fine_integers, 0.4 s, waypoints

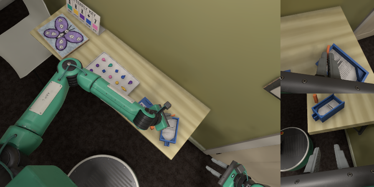R 556 -311 121, 1 70 -72, 100 -1 0, 32. L 614 -38 79, 57 -31 -76, -47 -88 0, 4. Base. Camera 355 -78 1006, 26 23 -94, 66 -75 0
55593,-31116,12147,-17808,-17607,-7246,3162,61419,-3826,7921,27166,-6820,9925,362,0,0,0

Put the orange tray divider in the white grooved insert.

55618,-31150,12133,-17808,-17614,-7243,3162,58844,-6750,7062,25938,-9292,9436,0,-1,-4,-2
